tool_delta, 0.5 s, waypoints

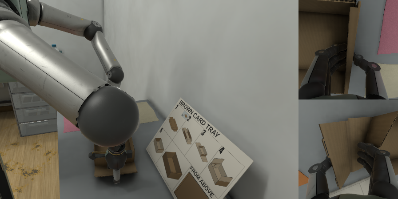R -85 639 603, -5 97 22, -21 -23 95, 47, tips 0 -34 145, 23 32 147, 0 31 146, -23 31 147. L -141 651 885, 1 100 -1, -21 1 98, 6, tips 0 12 143, 23 -12 145, 0 -12 145, -23 -11 145. Base. Camera 670, 3 45 89, 100 -8 0

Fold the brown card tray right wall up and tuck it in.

R499512507500499500501t500500500i500500500m500500500r500500500 L500501507499500500494t500496498i500499501m500500500r500501500 B500500500
